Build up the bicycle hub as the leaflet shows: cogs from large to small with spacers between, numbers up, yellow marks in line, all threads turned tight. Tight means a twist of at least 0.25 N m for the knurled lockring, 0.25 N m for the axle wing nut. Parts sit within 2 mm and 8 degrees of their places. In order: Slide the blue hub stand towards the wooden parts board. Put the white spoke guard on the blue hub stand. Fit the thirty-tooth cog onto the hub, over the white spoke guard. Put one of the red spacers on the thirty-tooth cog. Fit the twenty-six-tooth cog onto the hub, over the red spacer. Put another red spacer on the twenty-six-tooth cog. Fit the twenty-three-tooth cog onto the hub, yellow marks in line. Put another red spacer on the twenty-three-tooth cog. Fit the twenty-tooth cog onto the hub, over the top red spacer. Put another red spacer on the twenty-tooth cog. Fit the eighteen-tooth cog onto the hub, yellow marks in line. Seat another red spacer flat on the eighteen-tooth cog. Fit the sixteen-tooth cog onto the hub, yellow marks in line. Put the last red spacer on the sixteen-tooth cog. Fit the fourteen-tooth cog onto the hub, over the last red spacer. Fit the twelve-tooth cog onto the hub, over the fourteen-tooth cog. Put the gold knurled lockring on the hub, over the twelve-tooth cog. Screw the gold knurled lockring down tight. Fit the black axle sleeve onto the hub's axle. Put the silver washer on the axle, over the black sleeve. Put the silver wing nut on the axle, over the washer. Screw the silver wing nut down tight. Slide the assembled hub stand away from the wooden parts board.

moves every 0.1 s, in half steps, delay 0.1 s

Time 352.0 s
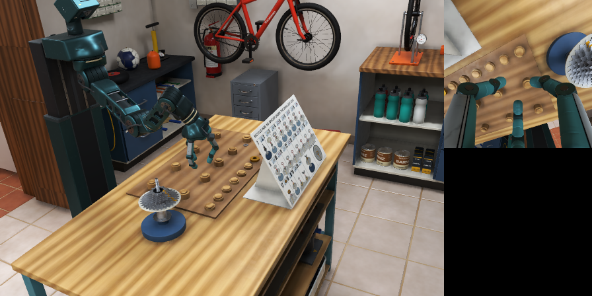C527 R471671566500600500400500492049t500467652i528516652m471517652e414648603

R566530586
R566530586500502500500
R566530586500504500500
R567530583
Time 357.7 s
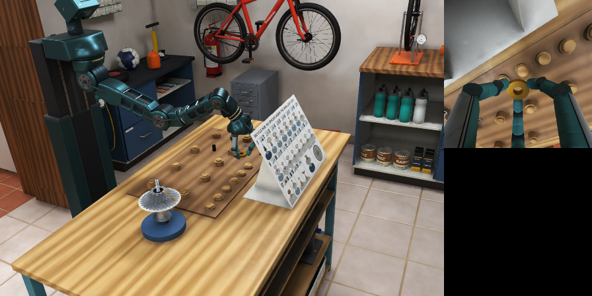C527 R505689609501600500400501497036t500474652i523513652m477513652e430656632

R437460417501496502500
R435460416
R435460416501498502500
R436460418501496502500
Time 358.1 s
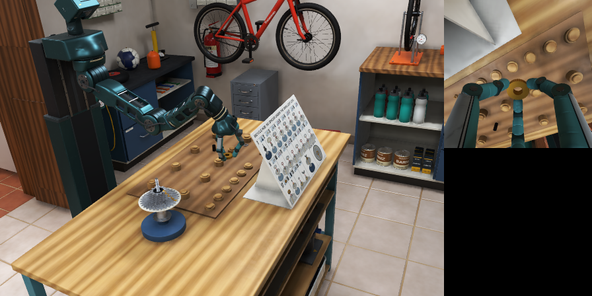C527 R491680591500600500400500495036t500474652i523513652m477513652e424655621

R436458418
R436460418500496500500
R436460418
R434462419500498500500
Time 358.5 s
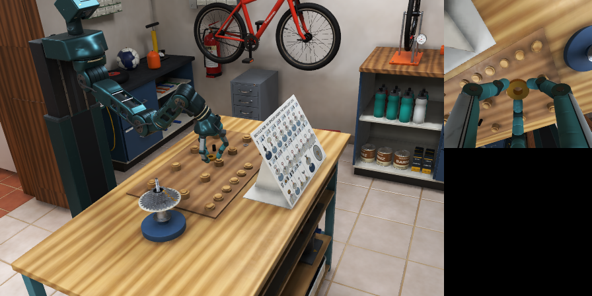C527 R478672576500600500400500493036t500474652i523513652m477513652e418650609

R434464419498498501500
R431468418499496503500
R429474419501496502500i492495497
R425480419
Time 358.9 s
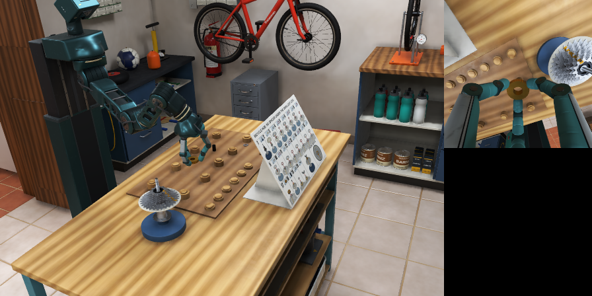C527 R462664555500600500401500490036t500474652i523513652m477513652e410641597

R423484420500498500500
R425490423499496498500
R428494430
R444498449498498501500
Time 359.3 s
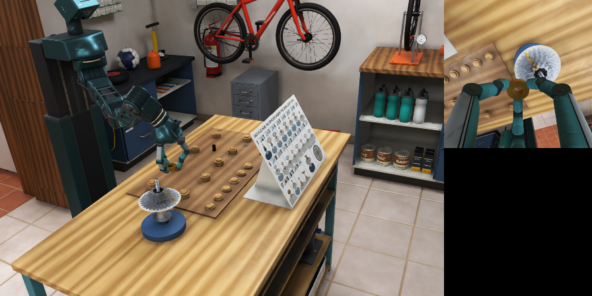C527 R446660538500600500401500487036t500474652i523513652m477513652e400631588

R465498468
R484500486
R496500497500500500500
hold
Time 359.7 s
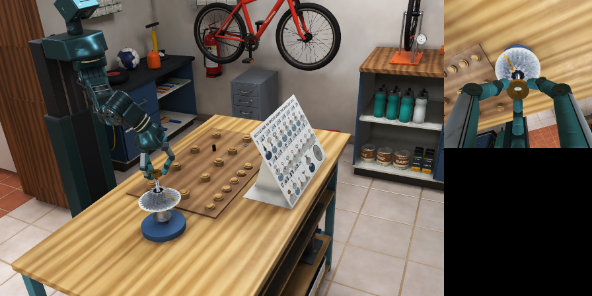C527 R437660530500600500401500486036t500474652i523513652m477513652e394625584

hold
hold
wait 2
R500510500500508500500
R500524500500518500500
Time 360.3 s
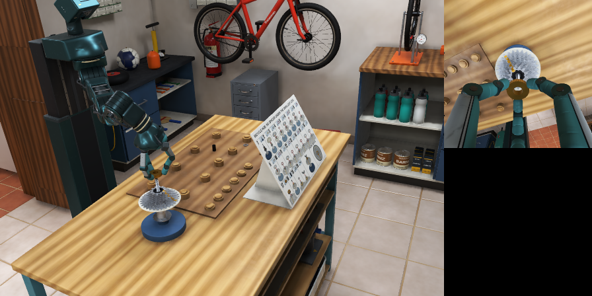C527 R437660530500600500401500486036t500474652i523513652m477513652e394625584

R500530500500522500500
R500528500500522500500
R498528501500522500500
R501528502499522498500
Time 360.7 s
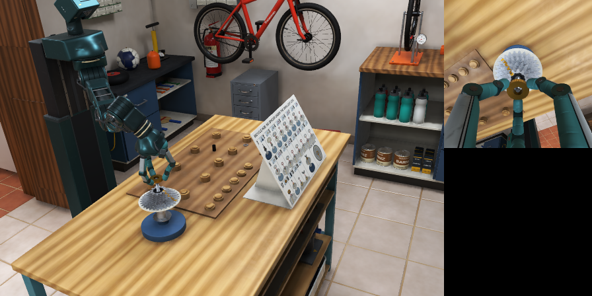C527 R437665530500600500400500501036t500474652i523513652m477513652e394634585

R501530502500522500500
R500528500502522499500
R498518501500522500500
R498508501500520500500
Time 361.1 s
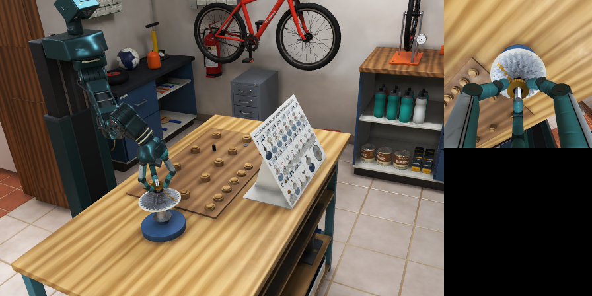C527 R437672530500600501402500518036t500474652i523513652m477513652e394642587

R500502500500512500500
hold
hold
hold
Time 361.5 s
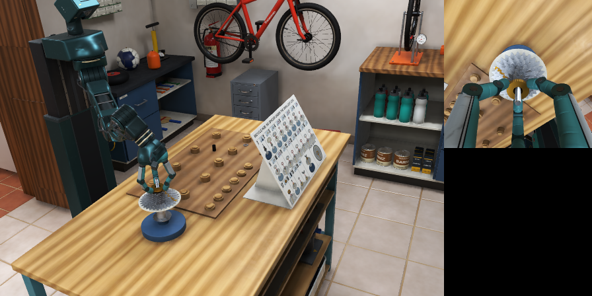C527 R437673530501600500404500527036t500474652i523513652m477513652e394644588

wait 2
R500502500
R500504500
hold
R500502500500504500500
R500502500500520500500
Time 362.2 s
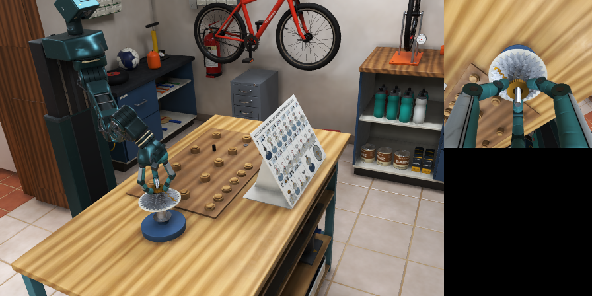C527 R437673530500600501404500527036t500474652i522513652m477513652e394645588

R500502500500538500500
R500502500500548500500
R500502500500550500500
R500502500500548500500
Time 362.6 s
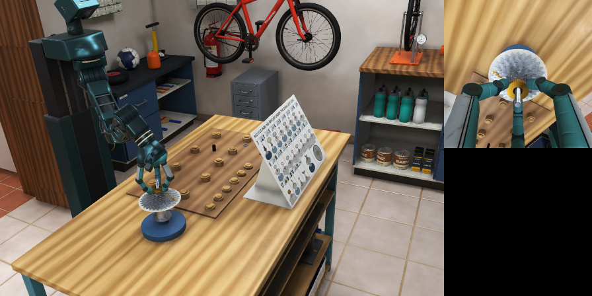C527 R437673530501600500413500549036t500474652i522513652m477513652e395648590

R500502500500544500500
R502502499498528501500
hold
R500500500500502500500
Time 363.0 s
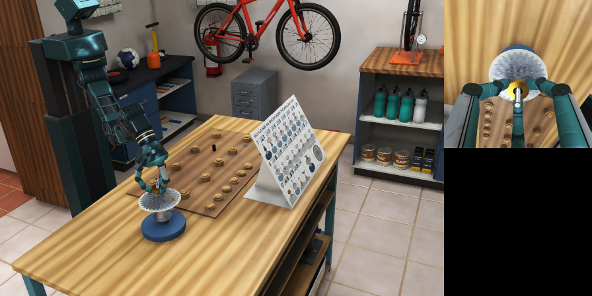C527 R437674530501600500431501573036t500474652i522513652m477513652e397651592

hold
hold
R502502499501498502500t500504499i495496498m505497499
Rt500501499i498499499m502499499
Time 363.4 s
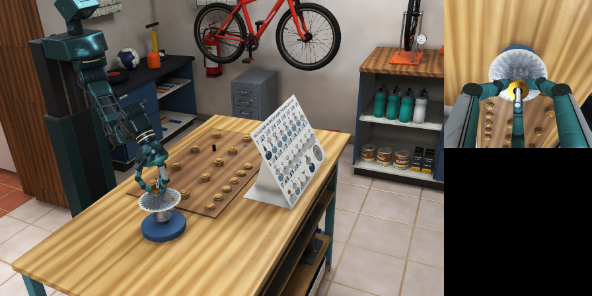C527 R437673530501600500432501573036t500474652i522513652m477513652e397651592

R500500500498498501500t500499500i501500500m499500500
R500496500498496501500t500499500m499501500
R500486500500494500500t500498500i501501500m498501500
R500476500500494500500t500498500i501501500
